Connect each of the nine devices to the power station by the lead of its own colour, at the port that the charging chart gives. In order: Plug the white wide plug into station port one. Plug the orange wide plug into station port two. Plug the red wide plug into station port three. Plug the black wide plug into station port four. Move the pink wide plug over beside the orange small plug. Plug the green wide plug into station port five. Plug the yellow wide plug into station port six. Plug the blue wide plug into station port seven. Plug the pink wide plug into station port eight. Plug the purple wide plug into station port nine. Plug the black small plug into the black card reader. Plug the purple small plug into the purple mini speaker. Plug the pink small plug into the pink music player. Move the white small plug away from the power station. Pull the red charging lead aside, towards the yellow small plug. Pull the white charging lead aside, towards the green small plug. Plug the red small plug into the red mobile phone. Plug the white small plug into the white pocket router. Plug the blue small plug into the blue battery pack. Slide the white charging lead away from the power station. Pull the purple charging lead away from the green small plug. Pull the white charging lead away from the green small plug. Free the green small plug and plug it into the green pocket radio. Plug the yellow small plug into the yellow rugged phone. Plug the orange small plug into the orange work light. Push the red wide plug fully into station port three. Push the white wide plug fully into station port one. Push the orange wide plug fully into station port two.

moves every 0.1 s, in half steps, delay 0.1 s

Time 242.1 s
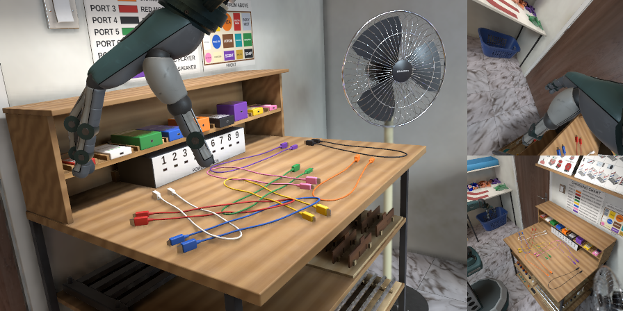C515 R475524340500600499400500503096t515488623i521606624m504606625e592456342

hold
R500496500
R500488500e500488500
R500476500e500474500
R500462500e500462500
R500454500e500458500
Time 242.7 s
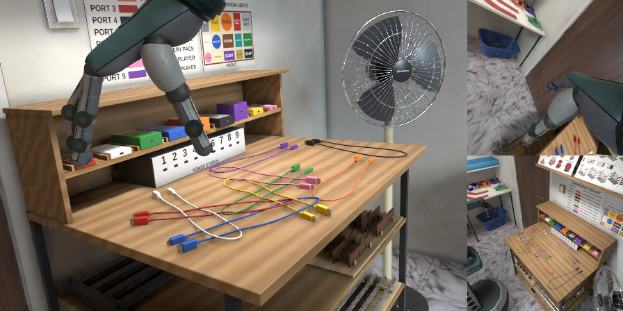C515 R475519340500600499400500503096t515488623i521606624m504606625e592451342

R500446500e502456500
R500448500e502456500
R500454500e500456500
R500458500e500456500
R500456500e500456500
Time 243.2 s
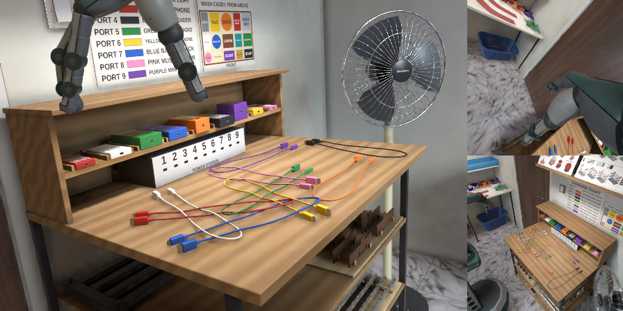C515 R475506340500600499400500503096t515488623i521606624m504606625e592440342

R502456500e500456500
R502456500e500456500
R500456500e500456500
R500456500e500456500
R500456500e500456500
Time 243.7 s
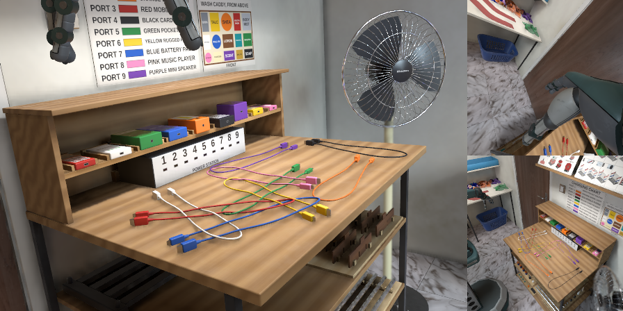C515 R475495340500600499400500503096t515488623i521606624m504606625e592428342

R500458500e500456500
R500456502e500456500
R500458500e500456500
R500460500e500456500
R500468500e498456500
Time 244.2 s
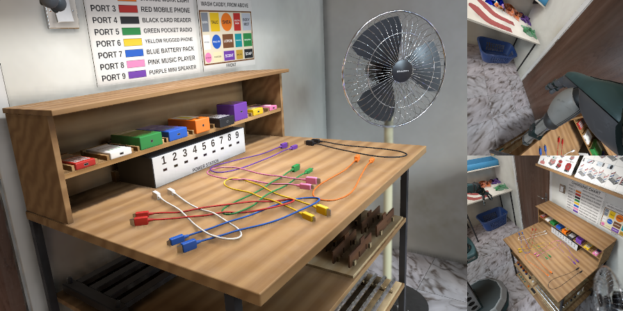C515 R475484340500600499400500503096t515488623i521606624m504606625e592419342

R500480500e498470500
hold
hold
hold
hold
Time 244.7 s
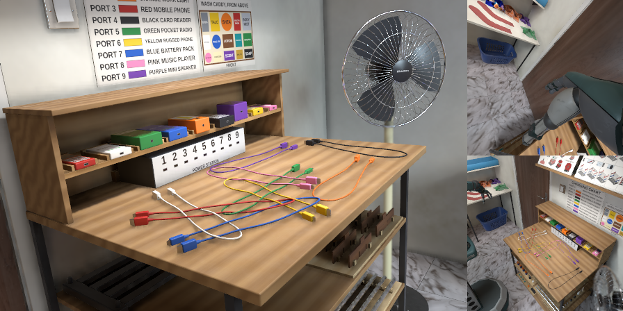C515 R475481340500600499400500503096t515488623i521606624m504606625e591413342

hold
B501500498
B502500493
B503500485
B505500477
R500500502 B507500470
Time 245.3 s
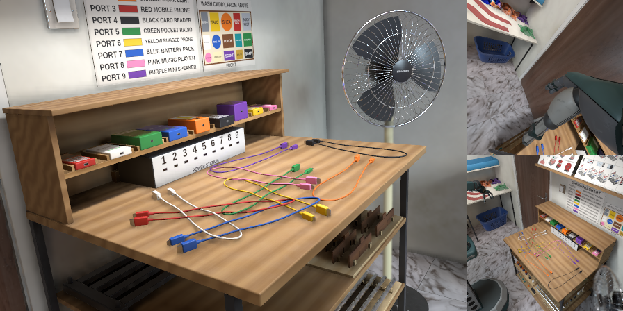C515 R475481345500600499400500506096t515488623i521606624m504606625e591413343

R499500504 B509500464
B511500458
B513499451
B514499445
B515499440
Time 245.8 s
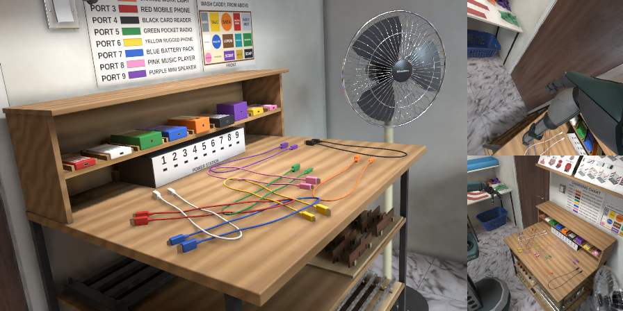C515 R474481372500600499403500523096t515488623i521606624m504606625e588413351

B516499436
B517499431
R501500502 B519499426
B520499422
B520498419
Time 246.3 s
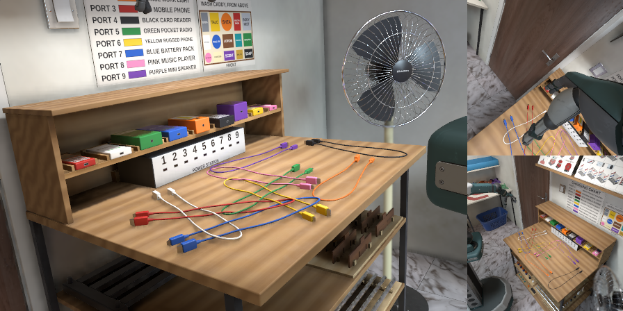C515 R482481412500600499411500546096t515488623i521606624m504606625e587413363

B521498416
R502498500 B521498415
B522498414
B522498412
B522498412
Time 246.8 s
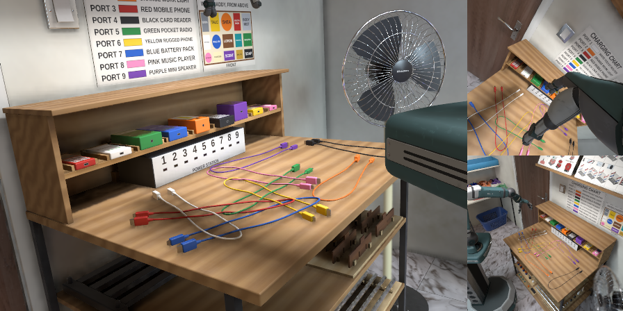C515 R505481457500600500430500572096t515488623i521606624m504606625e590413377

B522498413
B522498414
B522498415
B521498417
B520498420
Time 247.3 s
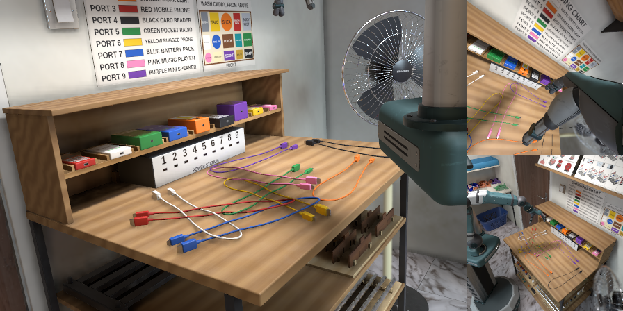C515 R541481493499600500456500590096t515488623i521606624m504606625e597413391

B519498423
B518498426
B517498431
B516498436
B515499441
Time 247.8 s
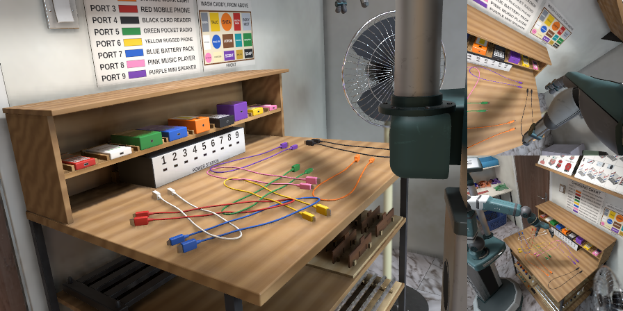C515 R579481512499600500481500598096t515488623i521606624m504606625e606413400

R500500500 B514499447
B512499452
B511499457
B509499464
B507499471
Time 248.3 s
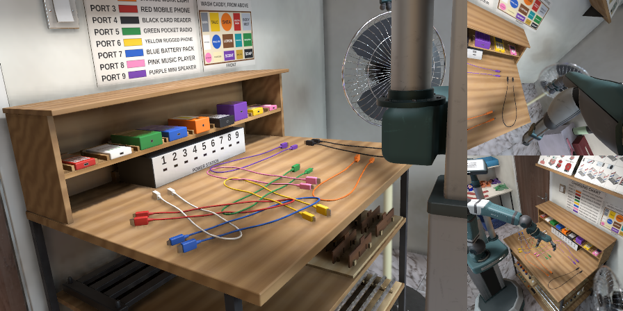C515 R603481520499600500497500600096t515488623i521606624m504606625e612413404

B505499478
R499498498 B503499484
R498500500 B502499492
hold
hold
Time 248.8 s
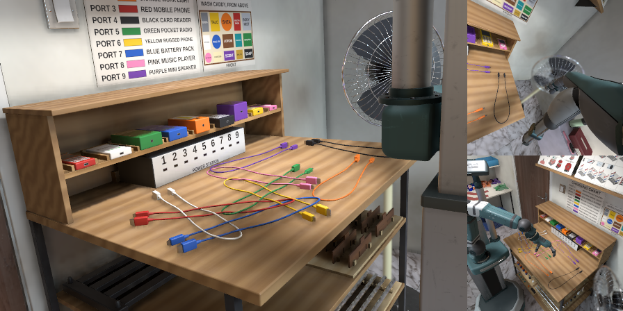C515 R612481521499600500502500600096t515488623i521606624m504606625e615413405

hold
B500500500
hold
Ri501500500
Ri502500500m501500500
Rm502500500
Rm502500500
hold
Ri501500500
hold
Rt500501500i501499500m500499500
R486506507500498502500t500511501i500485501m500488500
R464516520501498504500t500512501i500485501
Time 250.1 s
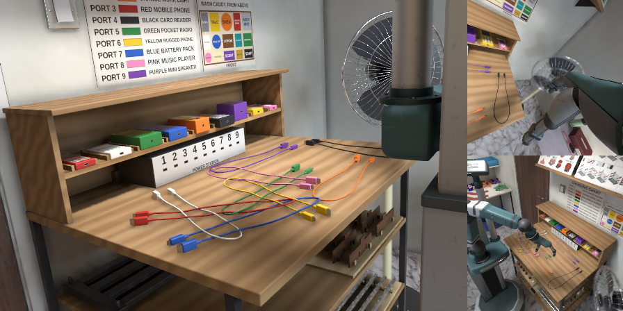C515 R612481521499600500502500600096t515489623i524604625m506606625e615413406

R434532536503496507500t500515501i500487500m500488500
R404544550504492509500t500513500i500489500m500488500
R385554551504492511500t500513500i500488500m500488500
R377558545503492513500t500512500i500488500m500488500
R372558536503492513500t500512500i500488500m500488500
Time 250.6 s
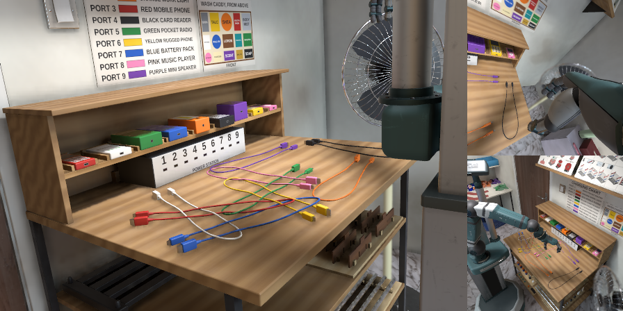C515 R591491532492600501497498600058t515510624i524581625m506585625e611416420

R370558527503492513500t500510500i500488500m500488500
R370560519503492513500t500509500i500495500m500488500
R370562513501492513500t500508500i500495500m500495500
R370564504501492515500t500503500m500495500
R369564496501492515500t500503500
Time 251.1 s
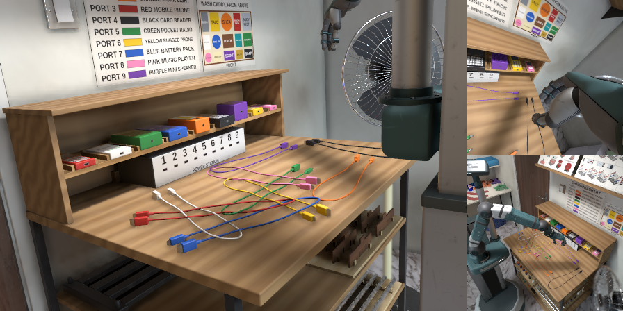C515 R558507538481598501490497599031t515524625i524569625m506570625e600423434

R371564488501492515500t500503499i500498499m500496499
R373566481499492514500t501509498i499495499m500495498
R375568473499492514500t500501500i500499500m501500500
R376568467499492512500i500501501m500501501
R380568460497492512500
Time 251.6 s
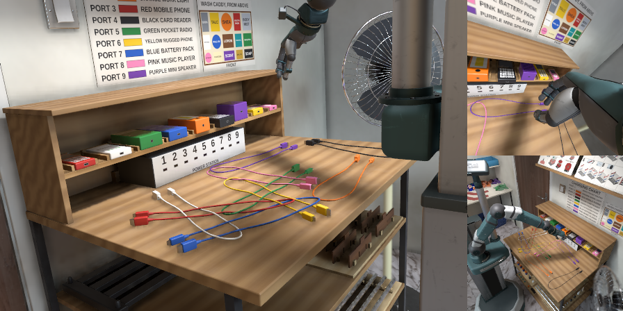C515 R526524534471596498483496598021t516529624i524565625m506566625e586432442

R383570454497492512500
R385570446497492514500
R388570441497492514500
R394570434495492513500
R398570429495492511500
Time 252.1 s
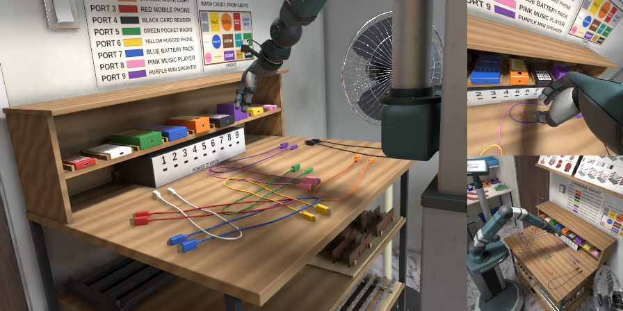C515 R496542522462592493476497597025t515527624i524567626m506567626e571444445

R413562434495492511500
R434548448
R461530466499496506500
R481512483
R495500495500500502500
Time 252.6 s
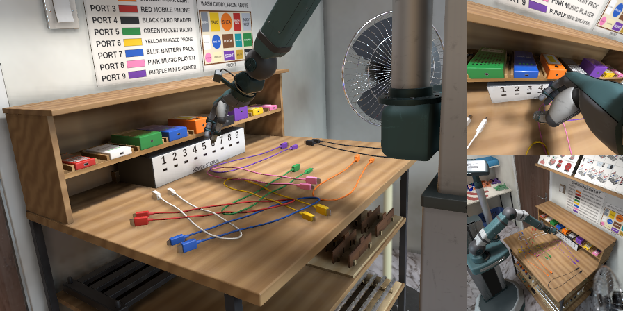C515 R480555509456589488472499596025t515527624i524567626m506567626e562451444

hold
hold
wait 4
R507506516501504504500
R513514534504510511500
R522524554506516518500
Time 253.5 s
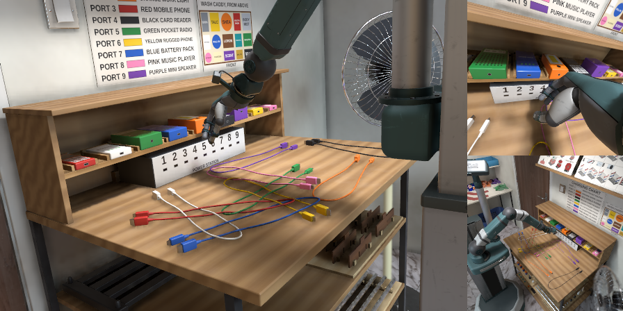C515 R479555509455588489473498596025t515527624i524567626m506567626e562452444

R531530569509520523500
R537532579511522525500
R538532583511520525500
R539534581511520525500
R539532579511520525500
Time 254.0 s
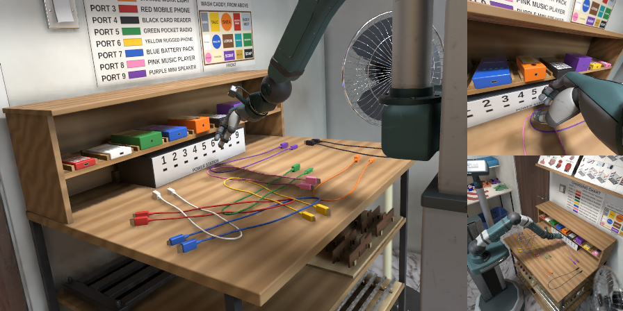C515 R487563530436577506492486599025t515527624i524567626m506567626e564464455

R533526563510516521500
R524518545509510514500
R515510524
R506504510501502502500
hold
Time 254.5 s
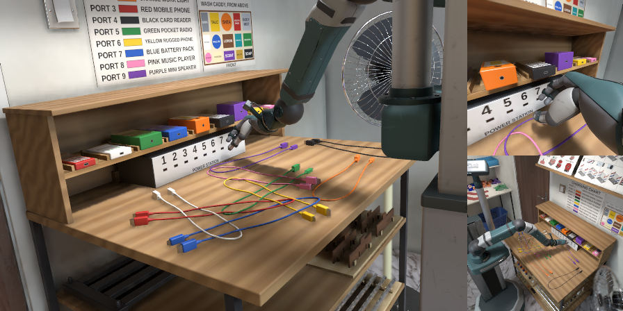C515 R492568542428567517504480598025t515527624i524567626m506567626e565473460

hold
hold
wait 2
R499500496492504508500
R498500489484510517500
R496500483471516526500
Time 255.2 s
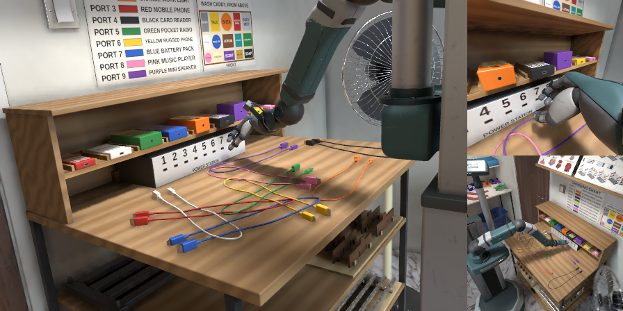C515 R492568542426565516507484598025t515527624i524567626m506567626e565473460

R492502480464520533500
R491502477461524536500
R491502475458526538500
R492502473456526537500
R490504473457526535500
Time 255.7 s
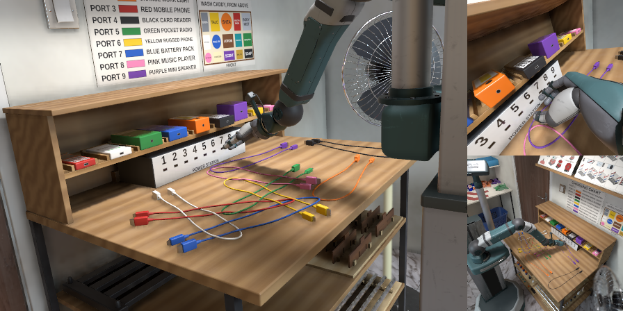C515 R489567536412545514526523594025t515527624i524567626m506567626e563471458

R490504473459528536500
R490502473457528535500
R490500473457530533500
R488500471457530533500
R488502471458530531500
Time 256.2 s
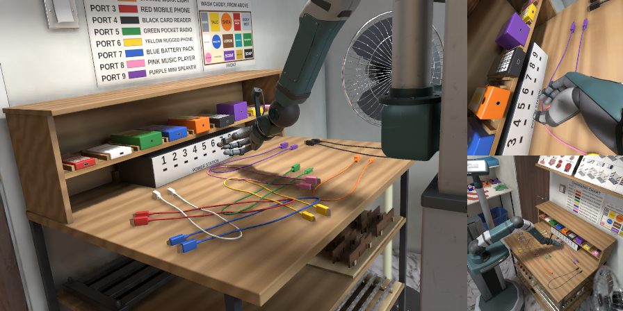C515 R487567529406523525534564569025t515527624i524567626m506567626e561468454

R490502473460530530500
R491500477466524523500
R493500484476518515500
R496500491488510507500
R497500495495504503500
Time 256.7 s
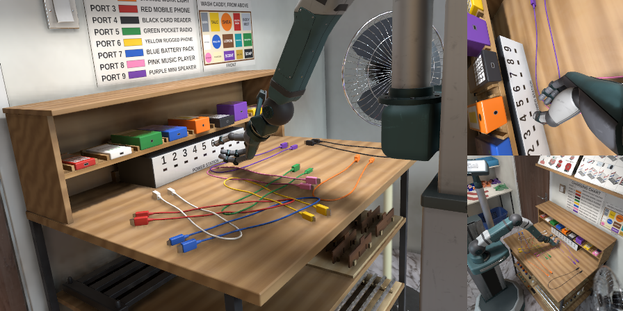C515 R485567524409513540530587539025t515527624i524567626m506567626e559466452

hold
hold
hold
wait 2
R513496515500502500500
R527492535500506500500
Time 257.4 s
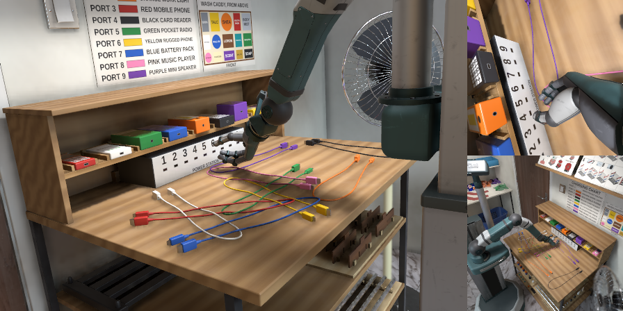C515 R484567524410513541529588538025t515527624i524567626m506567626e559466451

R544486558500510500500
R554484568500514500500
R551484563500512500500
R539488546500510500500
R523494526
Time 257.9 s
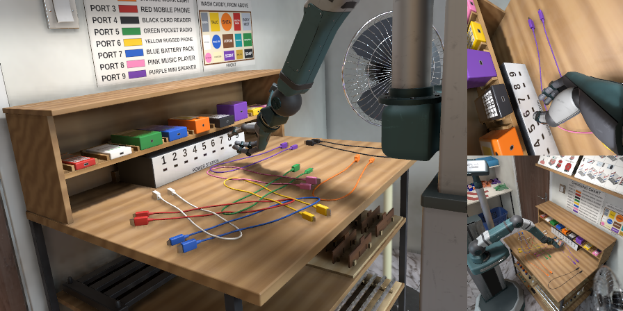C515 R496564540414513550533588535025t515527624i524567626m506567626e565465457

hold
hold
hold
hold
B496500500
B489500500
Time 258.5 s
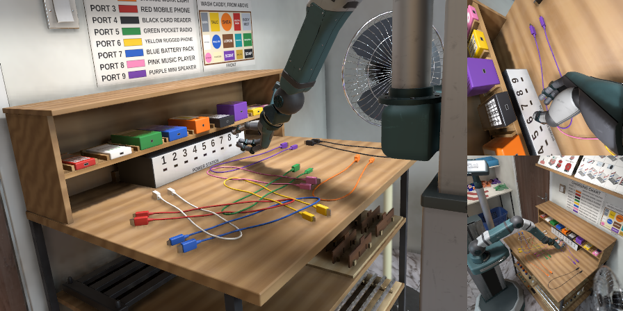C515 R497564541415513550533588534025t515527624i524567626m506567626e566465457

B480500499
R499498498 B473500498
B465500498
B458500498
B451500498
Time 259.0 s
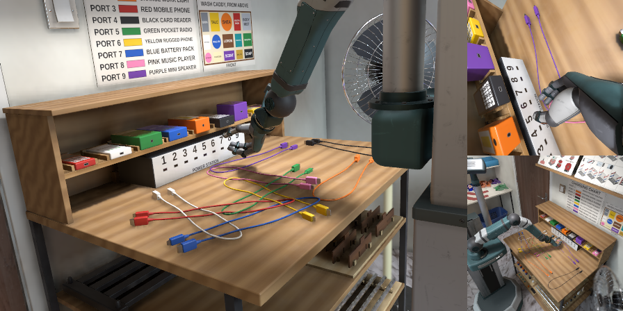C515 R489563529415513551534588534025t515527624i524567626m506567626e557465445

B445500497
B440500497
B435500497
B432500498
B429500498
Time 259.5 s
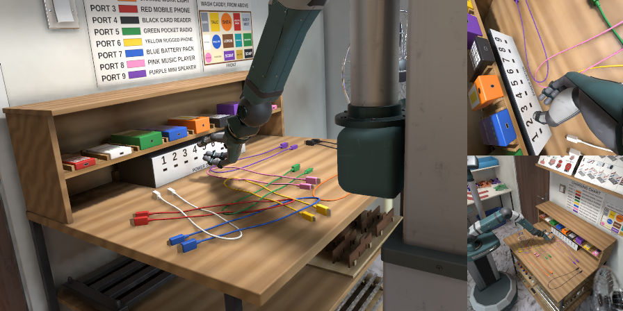C515 R473563507415513551534588534025t515527624i524567626m506567626e543465425

B427500497
B425500497
B425500497
B427500498
B429500497
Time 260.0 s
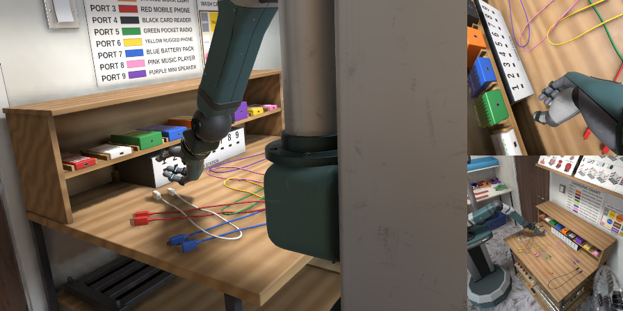C515 R449563474416513552534588534025t515527624i524567626m506567626e516465389

B432500497
B435500498
B439500498
B444500498
B450500498
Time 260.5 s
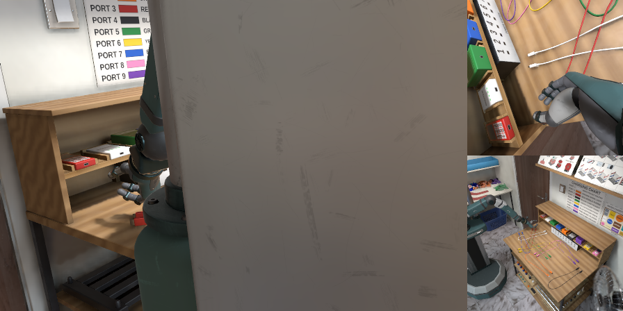C515 R432563450416513553535588534025t515527624i524567626m506567626e500465367

B457500499
B465500499
B472500499
B480500499
B488500500
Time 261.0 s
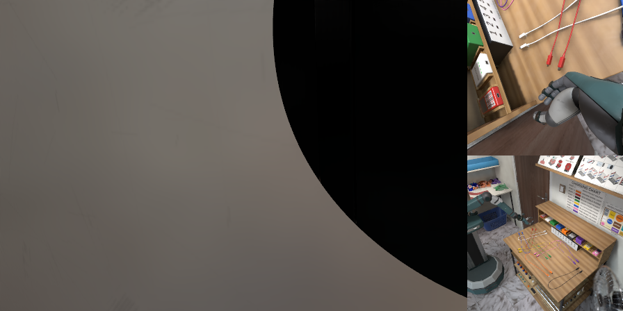C515 R420563435416513553535588534025t515527624i524567626m506567626e486465349

hold
hold
hold
hold
hold
